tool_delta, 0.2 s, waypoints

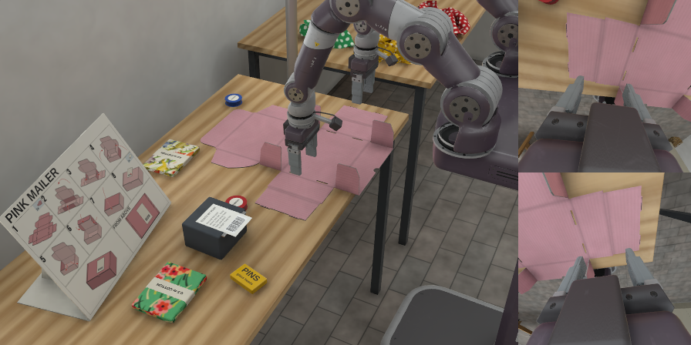R 262 960 1655, -2 100 -5, 51 6 86, 74. L 67 960 1327, 3 100 5, 51 -6 86, 74. Base. Camera 1076, -3 60 80, 100 5 0

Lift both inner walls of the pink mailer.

R518545521501501500506 L518453520499501500506 B500500500
